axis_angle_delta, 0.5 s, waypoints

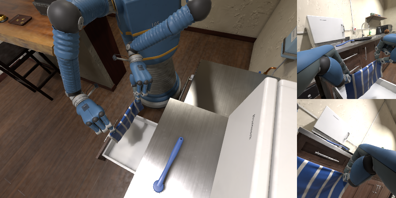R 682 -483 357, 58 28 -76, 72 25 64, 0, tips 27 62 196, 30 87 198, 11 72 101, -19 69 90. L 547 -285 358, 47 -32 -82, -87 -29 -39, 0, tips 27 -59 198, 31 -83 200, 11 -72 101, -19 -69 90. Camera 1013 -290 1109, -50 7 -86, 33 94 -11

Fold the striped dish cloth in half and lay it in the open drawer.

right position: 3.1 -7.7 -0.4; rotation: -0.52 0.43 0.74 10.0; thumb: 0.0 0.0 -0.1; index: 0.0 -0.1 -0.1; middle: 0.0 0.0 0.0; ring: 0.0 0.0 0.0
left position: -0.4 -10.2 -0.5; rotation: -0.54 0.79 -0.29 7.8; thumb: 0.1 -1.0 -0.3; index: 0.1 1.0 -0.4; middle: 0.0 0.0 0.0; ring: 0.0 0.0 0.0
